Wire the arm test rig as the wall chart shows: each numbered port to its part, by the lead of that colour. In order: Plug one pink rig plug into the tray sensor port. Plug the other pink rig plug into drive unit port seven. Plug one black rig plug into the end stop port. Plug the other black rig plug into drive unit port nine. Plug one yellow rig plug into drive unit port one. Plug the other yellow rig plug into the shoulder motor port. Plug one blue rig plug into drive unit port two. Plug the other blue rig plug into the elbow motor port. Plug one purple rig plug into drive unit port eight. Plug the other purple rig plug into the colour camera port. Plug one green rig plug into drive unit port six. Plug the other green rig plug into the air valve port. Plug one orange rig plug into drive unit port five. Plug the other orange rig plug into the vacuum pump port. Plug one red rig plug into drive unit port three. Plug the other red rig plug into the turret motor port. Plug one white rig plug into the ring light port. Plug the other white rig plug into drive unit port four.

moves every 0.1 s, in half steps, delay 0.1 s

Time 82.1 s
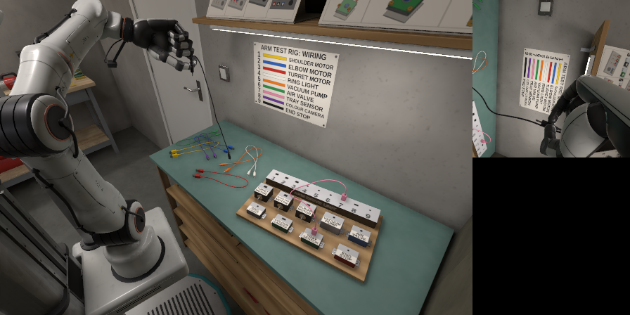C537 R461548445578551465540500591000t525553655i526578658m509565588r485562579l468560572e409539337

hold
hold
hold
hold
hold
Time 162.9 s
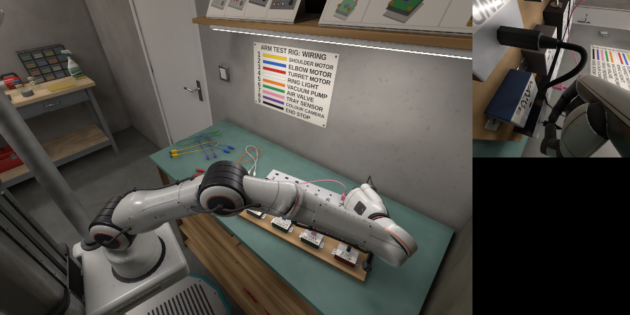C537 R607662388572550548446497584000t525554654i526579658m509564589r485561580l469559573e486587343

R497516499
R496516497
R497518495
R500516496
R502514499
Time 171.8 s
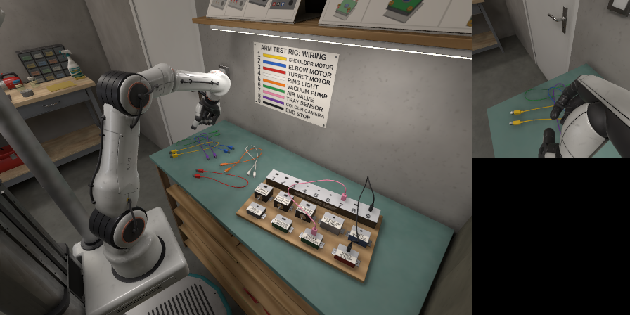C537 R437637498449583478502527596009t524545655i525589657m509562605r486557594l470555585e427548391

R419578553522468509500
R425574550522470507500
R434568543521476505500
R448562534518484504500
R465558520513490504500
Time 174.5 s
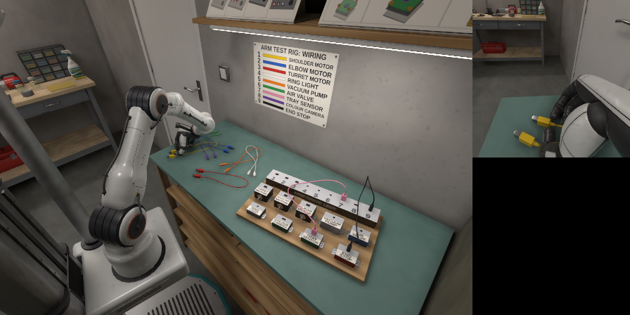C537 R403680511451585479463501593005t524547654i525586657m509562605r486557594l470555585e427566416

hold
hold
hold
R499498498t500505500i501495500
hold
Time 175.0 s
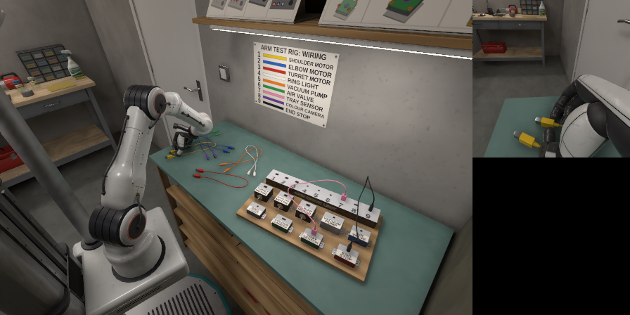C537 R402680510451585479463502593005t524547654i525586656m509562605r486557594l470555585e426565416

hold
Rt500503500i500495500
Rt500502499i500496498m500500499r500500499l500500499
R501496497t501510495i502488494m500500496r500500496l501501497
R501492497t502518491i504482490m500499495l501501496
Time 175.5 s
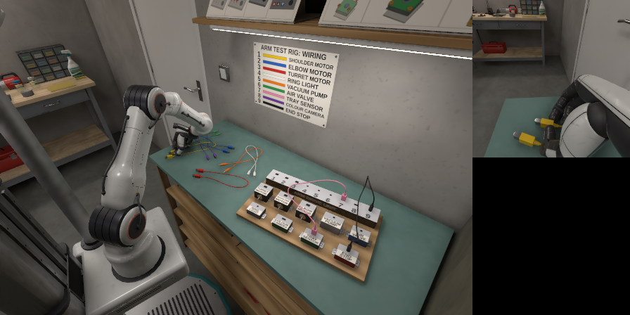C537 R401680510451585479463502593000t525551654i526581657m509562605r486557594l470555585e426565416

R499484498t502514494i503487493m500500495r500500496l501501496
R499476498t501509497i499491496m500500495r500500496l501501496
R499472498m500500496r500500496
R501470497t501510496i500490495m500500496r500501496l501501497
R499470498t501512494i502488493m500500496r500501496l500501497
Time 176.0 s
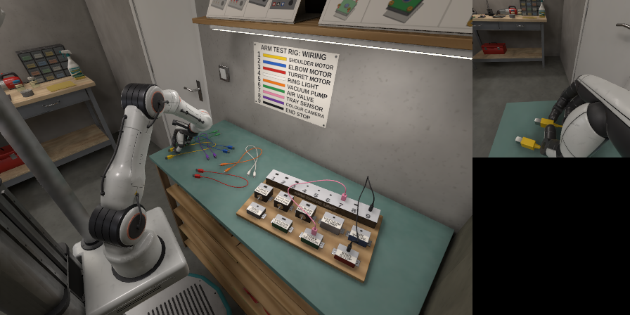C537 R402675510451585479463502593000t525552654i526580657m509561597r486557587l470557578e426563414

R499480498t501509496i502491495m500500496r500501496l500501497
Rm500500496r499501496l500501497
Rm500501496r499501496l500501497
Rr499501497
hold
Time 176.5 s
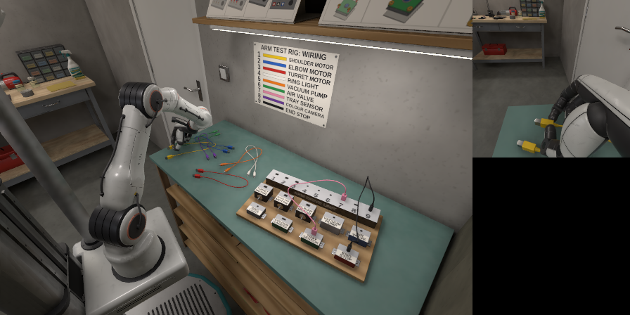C537 R402672511451585479463502593000t524552654i527580657m509562590r486558581l469559573e425562413

Rm500502499r500502499
R500498496
R503496496
R501496497
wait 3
R503480496500502496500
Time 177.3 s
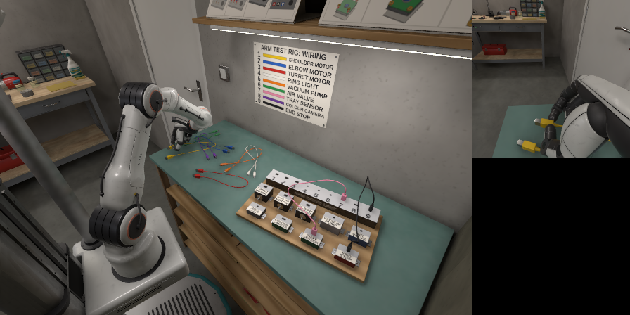C537 R402672510451585479463502593000t524552654i527580657m509564589r486560580l469559573e425562412

R505458493503504492500
R504436491502506487500t502510495i501490494r499501499l500500499
R506424490501508484500t502512494i502488493
R509406491501510481500t502514493i502486492
R511392487502510478500t503516492i503484491r500501500
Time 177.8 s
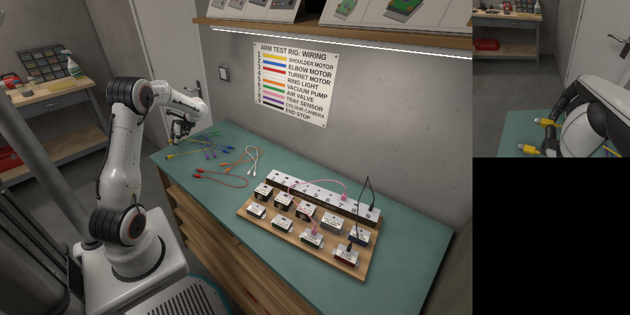C537 R404660509457589482468503595000t524552654i526580657m509564589r485561579l469559572e422554404

R513376486501512477500t503518490i504482489
R513374486501512475500t503520489i504480488
R515372485501512472500
R517372485501512472500
R521374484502512474500
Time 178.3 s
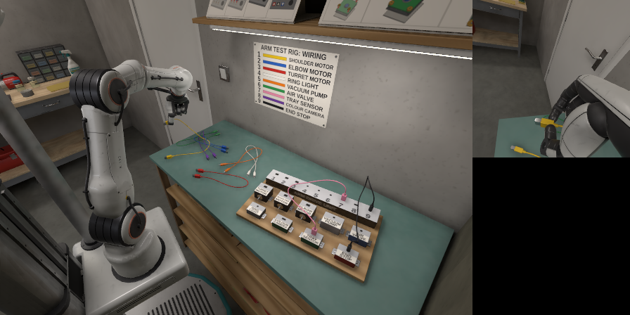C537 R409629507476596489481506598000t524552654i527580657m509564589r486561579l469559572e414543384

R521376484501512475500
R521374484500512473500
R521376484501512472500
R523378484501512472500
R523376484500512473500
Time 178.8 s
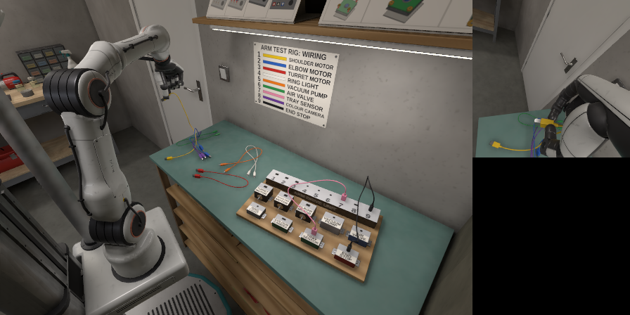C537 R416595504498600494495506600000t525553654i527580657m509564589r486561579l469559572e410539372

R521380484501512475500
R519386485501512475500
R518398486500512478500
R517412489500510482500
R513430491499506485500
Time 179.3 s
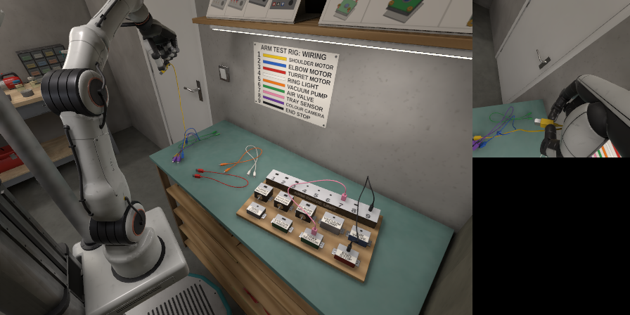C537 R423563500520598495509503600000t525553654i527580657m509564589r486561579l469559572e408540375

R512444492500506487500
R508460494499504489500
R504472495499502494500
R504486498498502496500
hold
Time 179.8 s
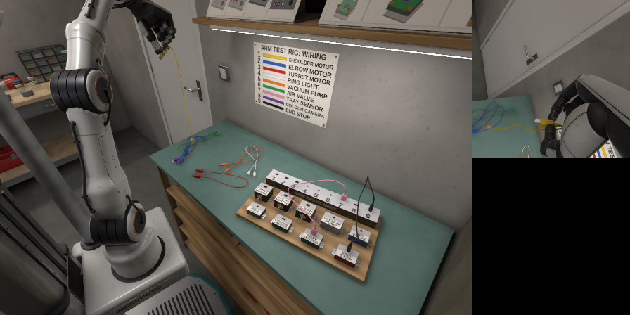C537 R426549499529595495514501599000t525553654i527580657m509564589r486561579l469559572e407542381

hold
Rt503516492i502484490m500500499r500501499l500501500
Rt503512495i501488493m500501498r500501498l500501499
Rt502509496i500491495
Rl501500500
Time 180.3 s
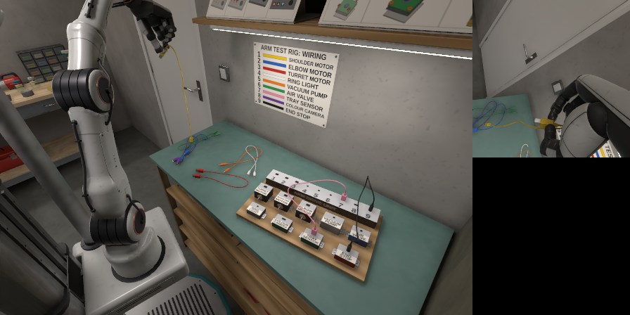C537 R426549499530595494515502599000t525553654i528580657m509565588r486562579l468560572e407542382

Rm500499501r500500501
hold
hold
hold
hold
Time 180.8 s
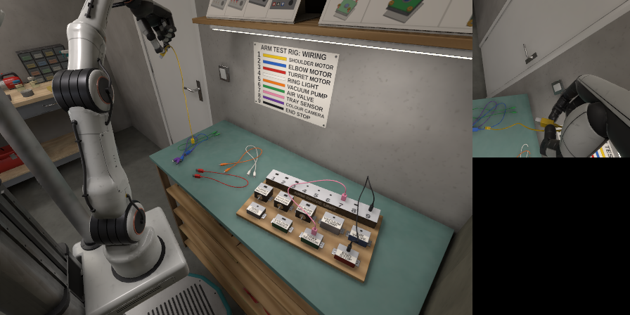C537 R426549499530595494515502599000t525552654i526580657m509564588r486562579l469560571e407542382

hold
hold
hold
hold
hold
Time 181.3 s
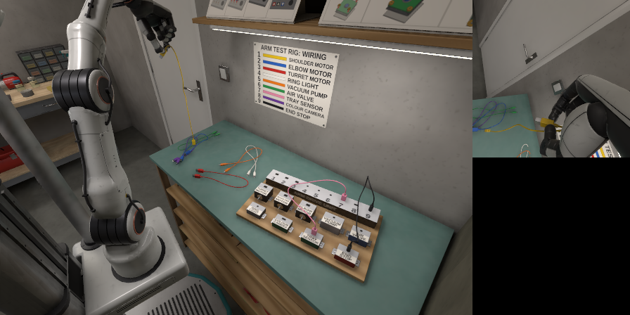C537 R426549499530595494515502599000t525552654i526580657m509564588r486562579l469560572e407542382

hold
hold
hold
hold
hold
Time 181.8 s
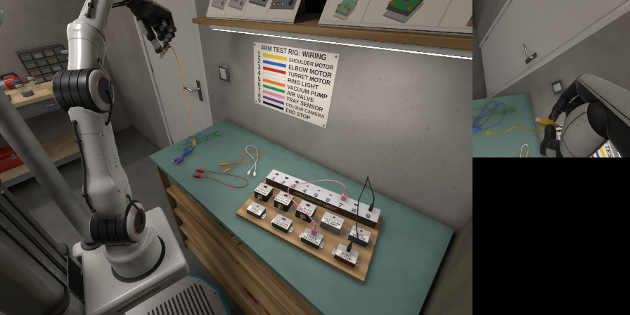C537 R426549499530595494515502599000t525552654i526580657m509564588r486562579l469560572e407542382

hold
hold
hold
hold
hold
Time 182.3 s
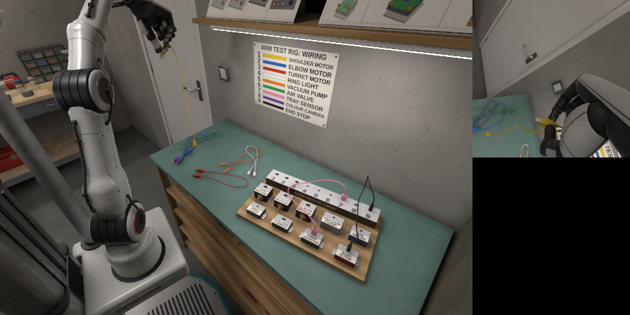C537 R426549499530595494515502599000t525552654i526580657m509564588r486562579l469560572e407542382

hold
hold
hold
hold
hold
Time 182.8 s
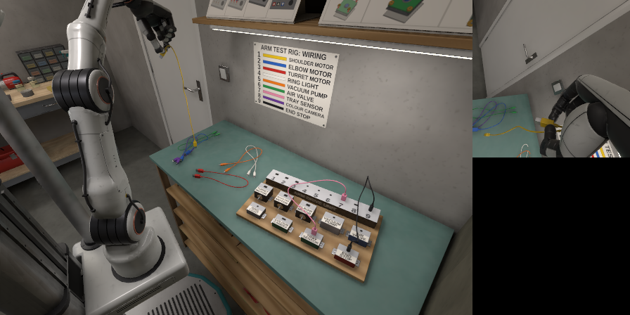C537 R426549499530595494515502599000t525552654i526580657m509564588r486562579l469560572e407542382

hold
hold
hold
hold
hold
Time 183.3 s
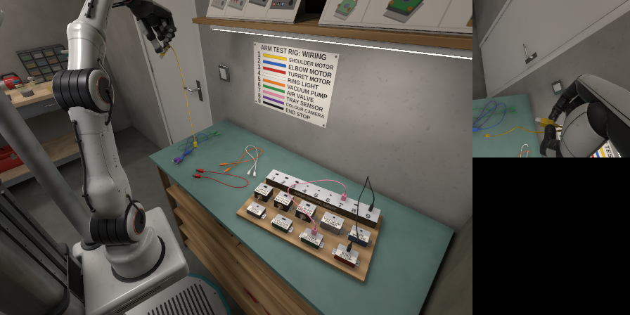C537 R426549499530595494515502599000t525552654i526580657m509564588r486562579l469560572e407542382

hold
hold
hold
hold
hold
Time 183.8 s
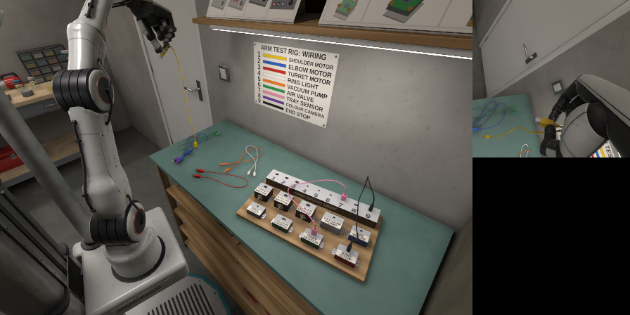C537 R426549499530595494515502599000t525552654i526580657m509564588r486562579l469560572e407542382

hold
hold
hold
hold
hold
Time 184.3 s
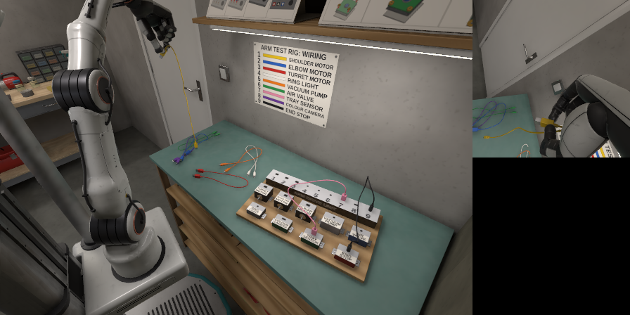C537 R426549499530595494515502599000t525552654i526580657m509564588r486562579l469560572e407542382

hold
hold
hold
hold
hold
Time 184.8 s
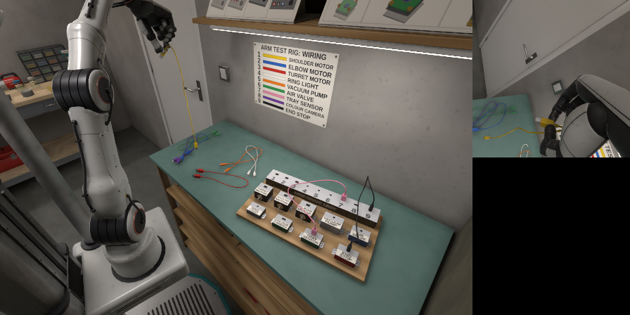C537 R426549499530595494515502599000t525552654i526580657m509564588r486562579l469560572e407542382

hold
R504506500505502497500
R507512505511504494500
R508514507512506496500i502490495m500500501
R508514507512506496500t502512494i502488493
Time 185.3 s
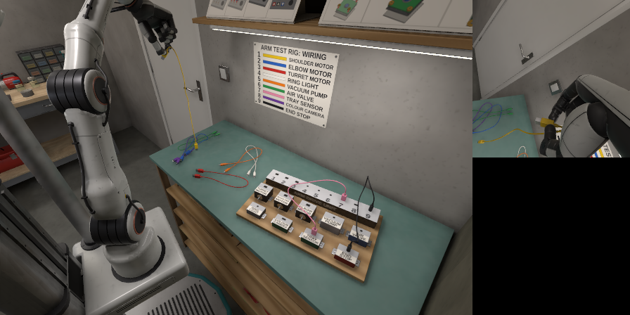C537 R427551500532595498517497599000t525552654i526580657m509564588r486562579l469560572e407541379

R511516508513504495500t502512495i502488494
R510516506512504494500t502510496i502490495
R508516507512504494500t502512494i503488493
R509518509513506495500i502488494m500500499
R511516508513506495500t501510495i501490494
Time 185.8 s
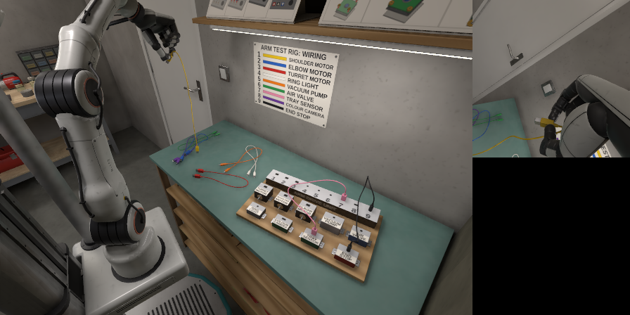C537 R430555504537593506521485597000t525552654i527580657m509564589r486562579l469560572e407539371

R510518506512504496500t501509496i501490495
R510520506511504494500t502510496
R512520505511506494500
R509518504510506497500m500500501
R508518503508504498500t501510496
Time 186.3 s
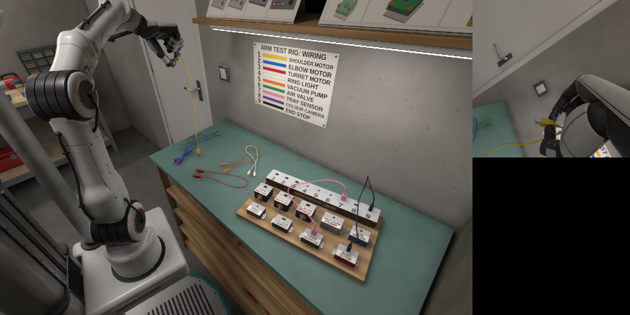C537 R433561507541590514525475593000t525552654i526580657m509564588r486562579l469560572e407538366

R509524504505504497500t501509496i502491495
R513534504504508498500
R522560504497516499500
R531586504490524503500
R543600496476530510500t502510495i502490494
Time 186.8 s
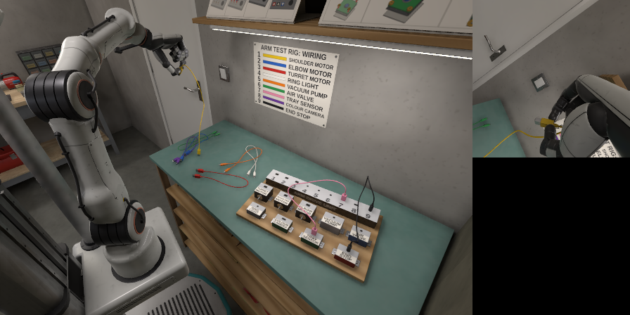C537 R437573508542590511534473590000t525552654i526580657m509564589r486562579l469560572e407538366

R553596481467536515500t502512494i502488493
R567588465470538516500t502515493i502486492
R578578450479536511500t502517492i503484491
R586564440488530506500t503519491i504482490
R588556436494526501500t503521489i504480488
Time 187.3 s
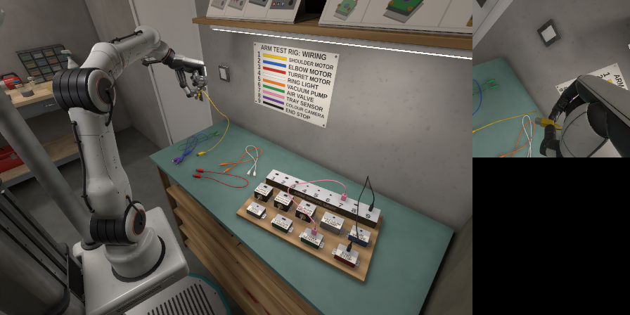C537 R454597499529593478563498577000t525552654i527580657m509564589r486562579l469560572e409541380

R590552435497520499500
R589550433499512498500
R588548432499506498500
R588548432499504498500
R591548432
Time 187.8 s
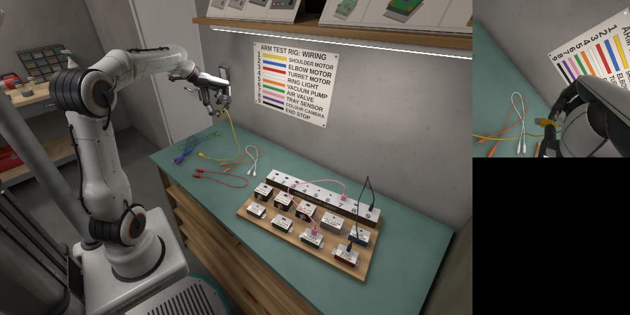C537 R478612481525593472573501568000t525553654i527580657m509564589r486562579l469560572e413540374

R591548432
R590548431500500496500
R588548432499500494500
R588548434493498490500
R586548435487498484500
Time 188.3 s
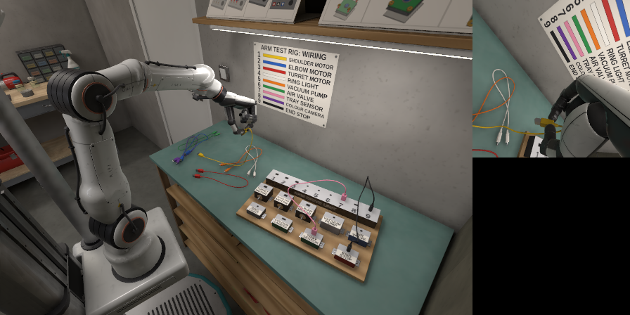C537 R503627462526592470574501567000t525553654i527580657m509564589r486562579l469560572e415539369

R584552436480494474500
R579552439473490465500
R567548447468486460500
R556542455470484459500
R542540464473482462500
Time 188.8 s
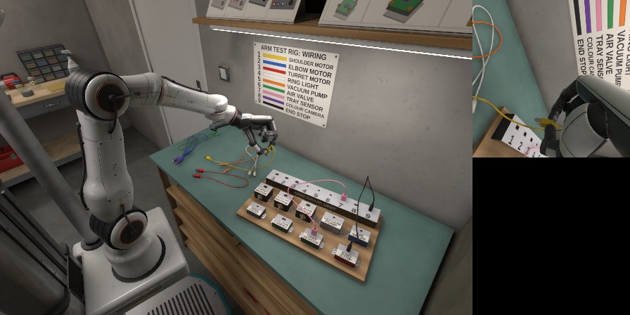C537 R526640446551573454568498573000t525553654i527580657m509564589r486562579l469560572e421540373

R534546471476480467500
R520550483484486479500
R508552494494492488500
R503542496
R501530497
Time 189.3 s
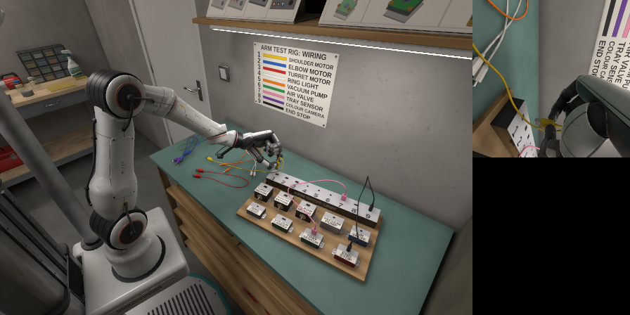C537 R533652441569554452559496581000t525553654i527580657m509564589r486562579l469560572e427544380

R498516496t503519490i503481489
Rt502515492i502485491m500500499r499500499
R499498498t502511495i502489494m500501498r499501498l500500499
Rt502509496i502491495r499500499
Rm500500499l501500500
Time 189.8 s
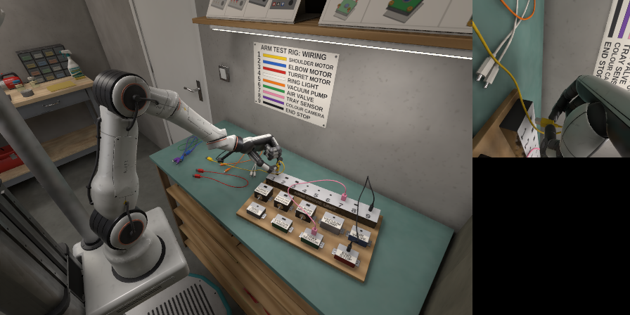C537 R533655441570554452558496581000t525552654i526580657m509565588r485562578l468560571e428545383

Rm500499501r500500501
Rt501509496r500500501
hold
hold
hold
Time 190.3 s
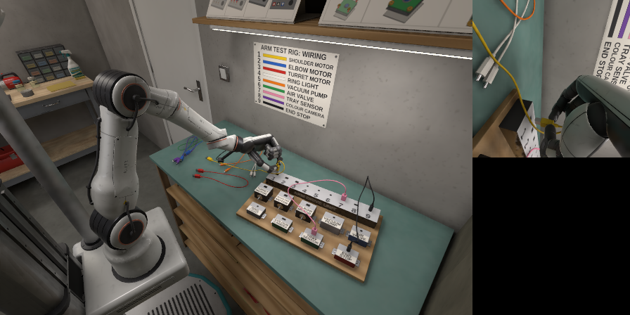C537 R533655441569554452558496581000t525552654i526580657m509564588r485562579l469560571e428545383

hold
R499500498
R499504498499498498500
R499508498498496496500
R498510496
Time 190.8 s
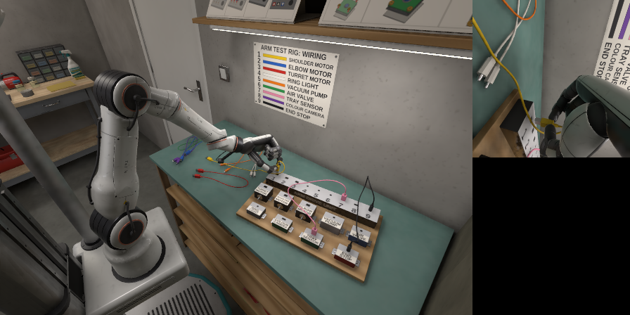C537 R533656441570553453558496582000t525552654i526580657m509564588r485562579l469560571e429545383

R499506498501498497500
R499504498
R498504496
R500506496
R501506497
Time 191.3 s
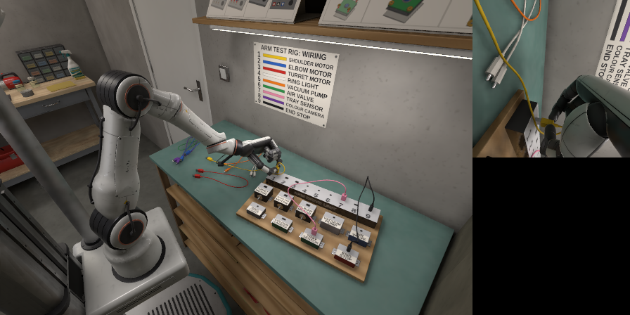C537 R533658441572552454556495582000t525552654i526580657m509564588r485562579l469560571e429546384

R499506498
hold
Rt502511495i502489494m500500501l500499501
Rt502513494i502487493
Rt503515492i503485491
Rt503517491i503483490l501500500
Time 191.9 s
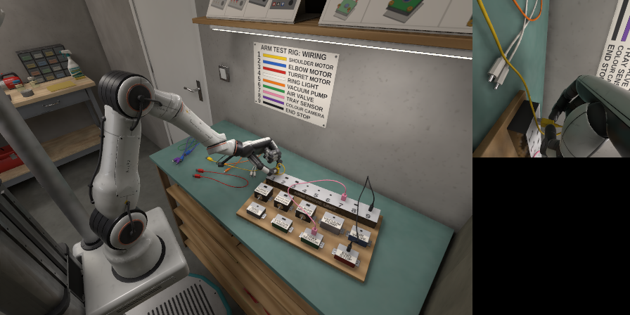C537 R533659441572552454557495582000t525552654i526580657m509564589r485562579l468559572e430546385

R500502496t503520489i504480488
hold
R500502496
R499504494
hold
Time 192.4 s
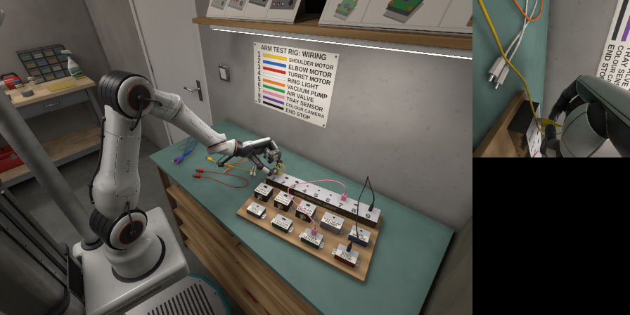C537 R533659441572552454556495582000t525553654i526580657m509564589r485562579l468559572e430546385

R496508493
R497510495
R501510497
R501508497
R499510494
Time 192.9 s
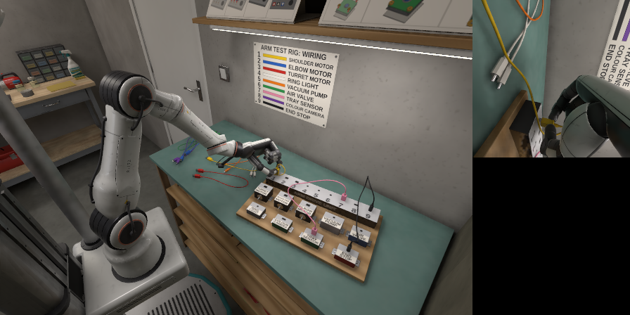C537 R533660441572552454556495582000t525553654i527580657m509564589r485562579l468559572e431546386

R497510490
R499512489
R500512491
R502512495
R502514495
